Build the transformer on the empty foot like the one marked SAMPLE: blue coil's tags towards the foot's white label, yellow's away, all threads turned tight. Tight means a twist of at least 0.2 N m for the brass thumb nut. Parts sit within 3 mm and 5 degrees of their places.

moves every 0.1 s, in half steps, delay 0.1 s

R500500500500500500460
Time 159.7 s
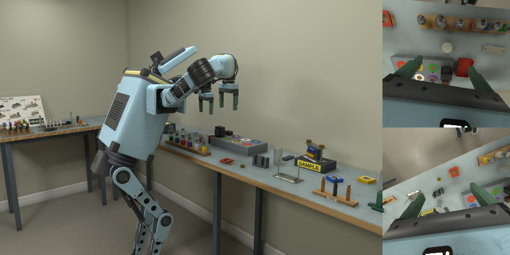C511 R546553643501600500452500588110e510505575 L520573729500600500451500587110e474531790

R511510499500502500460
R529524498500506500460
R553546496500524500473
R575564495500550500500
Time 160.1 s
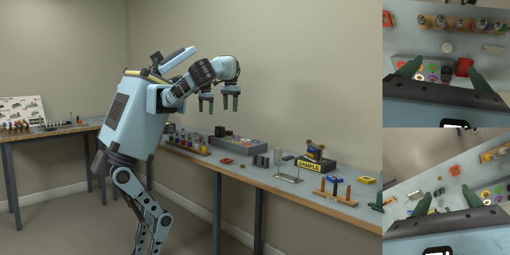C511 R550557643501600500455500589067e511506576 L520573729500600500451500587110e474531790

R588576494500570500500
R593580494500582500500
R592582492500586500500
R589584491500586500500
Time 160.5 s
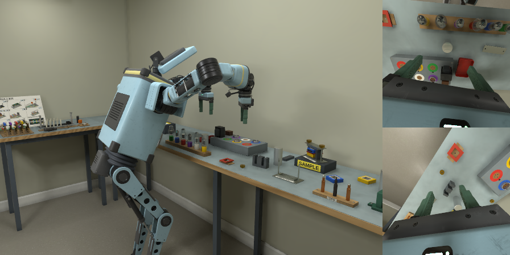C511 R571575642499600500515500599062e521505585 L520573729500600500451500587110e474531790

R586590493499584498500
R579598494499582498500
R562594495501562497500
R541584495501534497500
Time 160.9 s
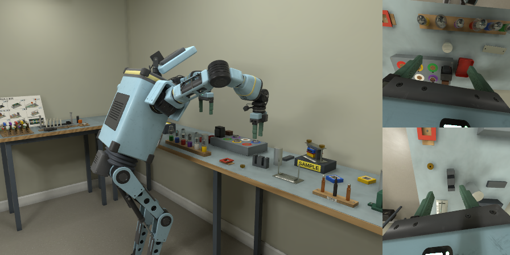C511 R587593640499600500563501578062e530508595 L520573729500600500451500587110e474531790

R522562499
R509540500502504499500
R501522502
R500512500
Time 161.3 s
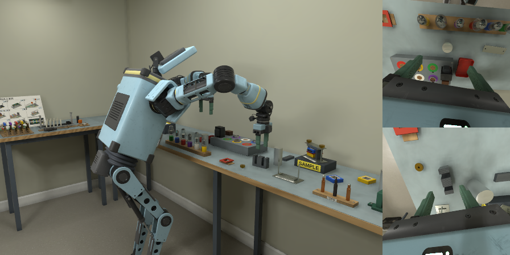C511 R591606640500600500570500571062e536514600 L520573729500600500451500587110e474531790

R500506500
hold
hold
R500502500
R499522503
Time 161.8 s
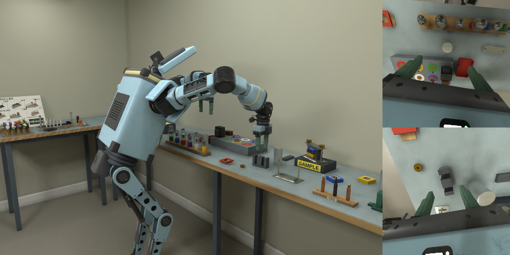C511 R591606640500600501570500571062e536515600 L520573729500600500451500587110e474531790

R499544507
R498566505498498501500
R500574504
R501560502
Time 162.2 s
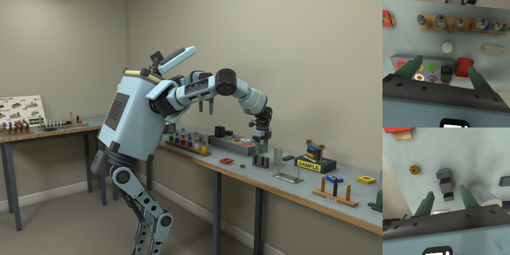C511 R591615641499600500570500572062e539518602 L520573729500600500451500587110e474531790

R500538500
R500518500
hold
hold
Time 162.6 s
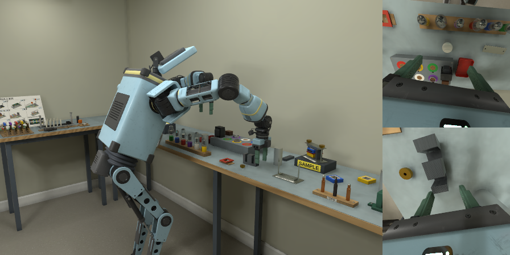C511 R591625641499600500569500572062e542523605 L520573729500600500451500587110e474531790

hold
R497480499
R495460503
R481440515
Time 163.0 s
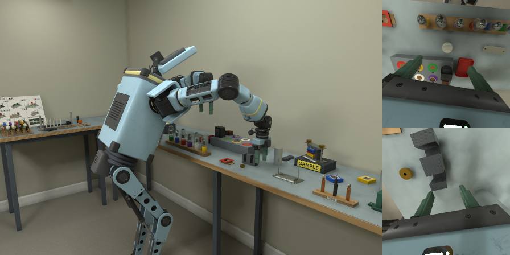C511 R591622641500600500569500572062e540521604 L520573729500600500451500587110e474531790

R464434529e478450494
R458450535e480452502
R459474530
R471492521
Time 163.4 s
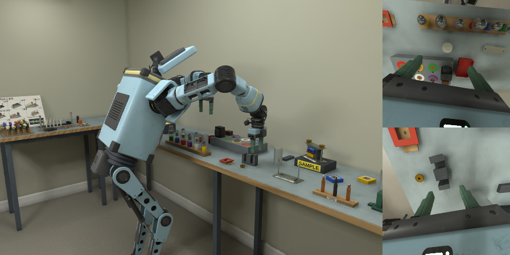C511 R583610647500600500569500572062e537512603 L520573729500600500451500587110e474531790

R483498514
R489500509
R494500506
R497500504
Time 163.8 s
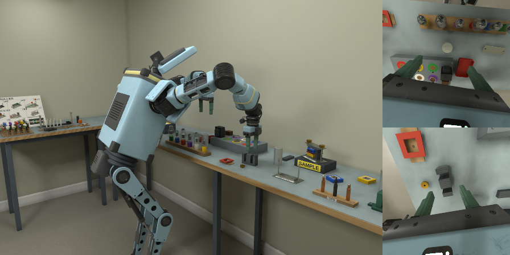C511 R580610650500600500569500572062e536511604 L520573729500600500451500587110e474531790

hold
hold
hold
R497518502
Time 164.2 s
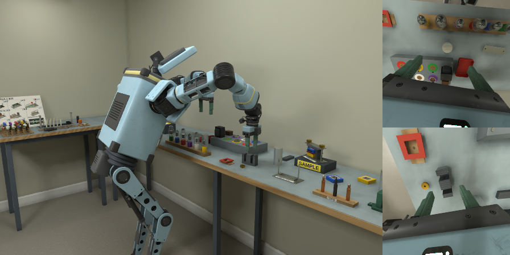C511 R579610650500600500569500572062e536510604 L520573729500600500451500587110e474531790

R495538503
R495554503
R497560502
R498550501
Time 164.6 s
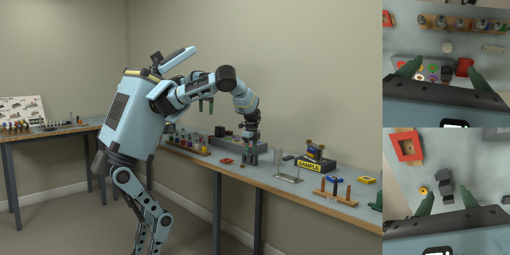C511 R578620651499600500569501572062e540515607 L520573729500600500451500587110e474531790

R500532500
R500514500
hold
hold
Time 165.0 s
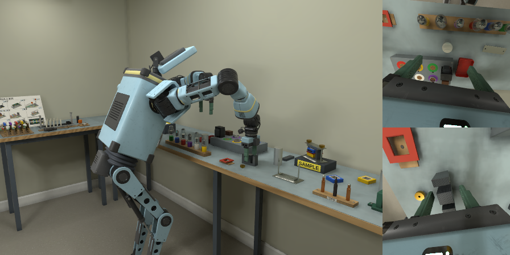C511 R578625651500600500569500572062e541517609 L520573729500600500451500587110e474531790

R499500498500500500460
R500502500500500500460
R500500500500500500460
R500500500500500500460
R500500500500500500470
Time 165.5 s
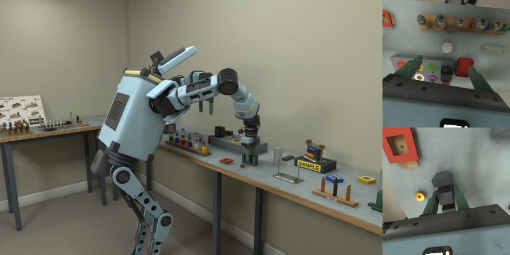C511 R578625651500600500569500572030e541517609 L520573729500600500451500587110e474531790

hold
R500496500500500500500
R500478500
R500450500500498500500
R502410503502488499500
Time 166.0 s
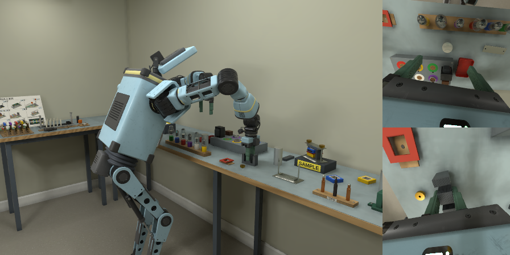C511 R578623651499600500569501572030e540515607 L520573729500600500451500587110e474531790

R499384503500474500500
R499394503500450500500
R498420501500426500500
R492438502500416500500
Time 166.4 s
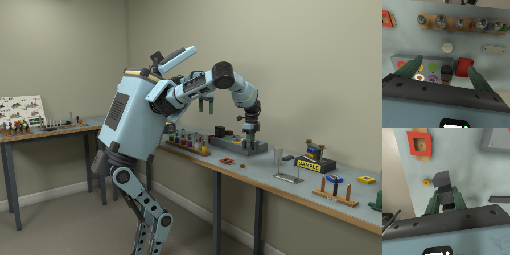C511 R578604651500600500553500585030e534509601 L520573729500600500451500587110e474531790

R485444502502416499500
R473450501502416499500
R465456499500414500500
R459464500500414500500
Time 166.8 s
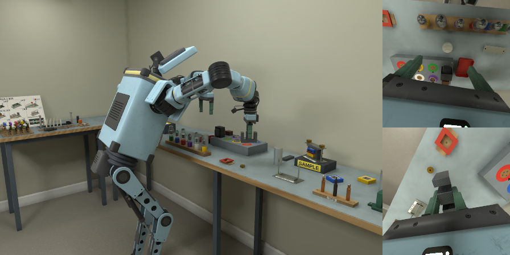C511 R574591651500600500484500599030e529509592 L520573729500600500451500587110e474531790

R453470501501416502500
R450476501500416500500
R447482500500416500500
R446486498500414500500
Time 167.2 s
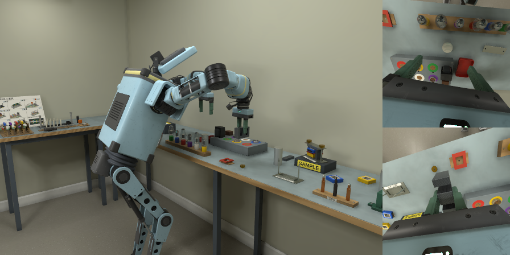C511 R565586651500600500434500575030e526511587 L520573729500600500451500587110e474531790

R444488499501416502500
R443492500501418502500
R440494499500424500500
R442494498500446500500
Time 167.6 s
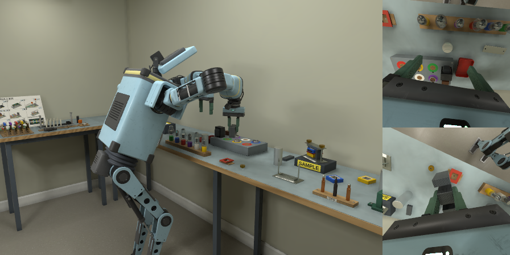C511 R553585650500600500402500521030e523515581 L520573729500600500451500587110e474531790

R449494499500468500500
R470496501500486500500
R491496500
hold
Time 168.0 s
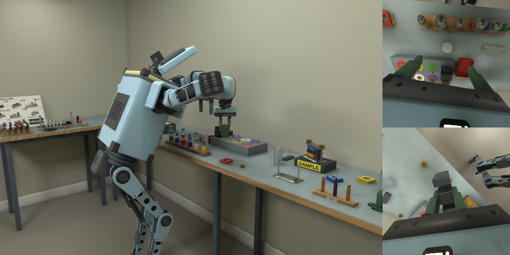C511 R543585650500600500400500492030e521518577 L520573729500600500451500587110e474531790

hold
hold
B500499501
B500496502
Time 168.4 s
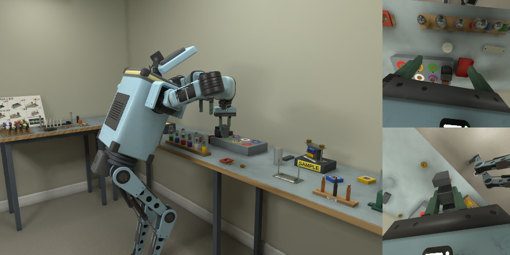C511 R543585650500600500400500493030e521518577 L520573729500600500451500587110e474531790

B499494502
R499496498 B499491503
B499489505
B499486506
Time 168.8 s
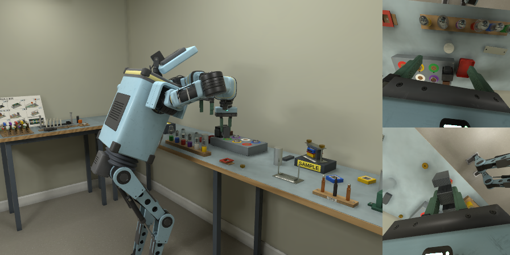C511 R544585648500600500400500492030e522518575 L521573727500600500451500587110e474531788

B499484507
B498481508
B498479509
B498477510
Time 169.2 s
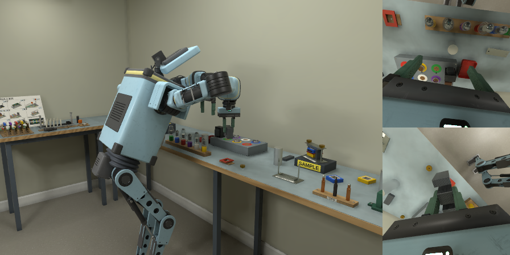C511 R548585644500600500401500490030e527518571 L523573722500600500449500586110e475531783

B498475511
B498473512
B498471512
B497470513
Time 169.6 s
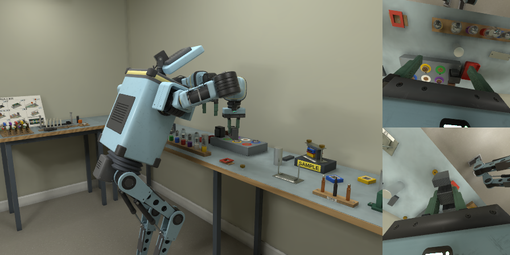C511 R555585638500600500401500486030e538518563 L527573714500600500445500584110e477531772

B497468514
B497466515
B498465515
B498464516
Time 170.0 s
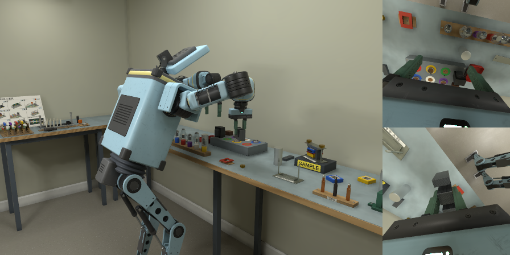C511 R563585630500600500402500482030e549518555 L531573706500600500442500581110e479531761

B497463516
B497462516
B497461517
B497460517
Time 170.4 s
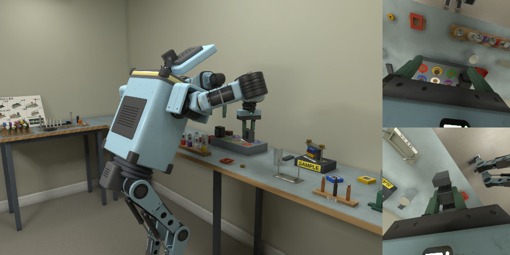C511 R571585623500600500403500477030e559518549 L536573697500600500438500579110e481531752

B497460517
B497460517
B497460517
B497460517
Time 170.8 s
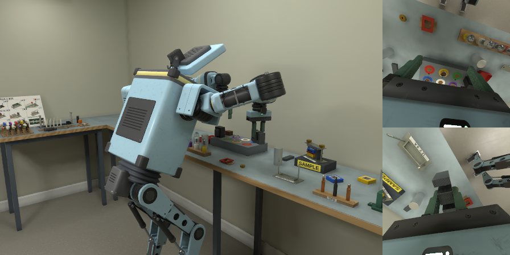C511 R583585614500600500404500472030e577518538 L544573686500600500434500575110e486531736

B497461517
B497461517
B497461517
B497462517
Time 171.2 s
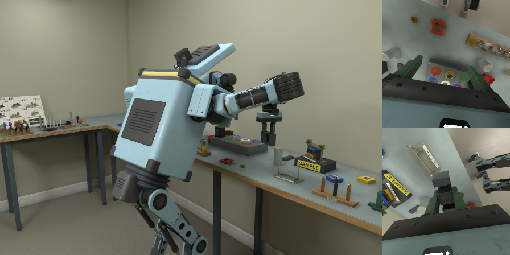C511 R592585608500600500405500467030e588518532 L550573678500600500430500572110e489531727

B497463516
B497464515
B497466515
B497467515
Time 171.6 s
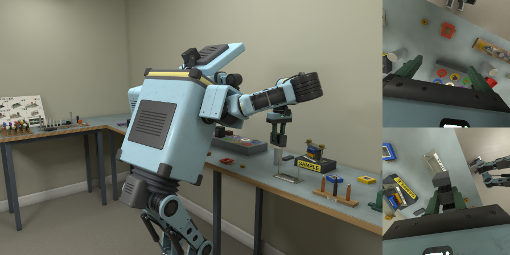C511 R603585601500600500407500463030e602518526 L557573670500600500427500568110e494531715

B497468514
B498470513
B498472512
B498474511
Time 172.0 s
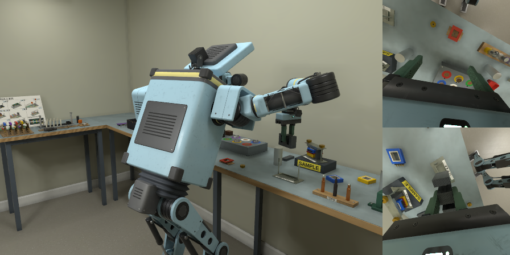C511 R612585597500600500409500459030e615518521 L563573663500600500424500565110e498531705

B498476510
B498478510
B498480509
B498482508
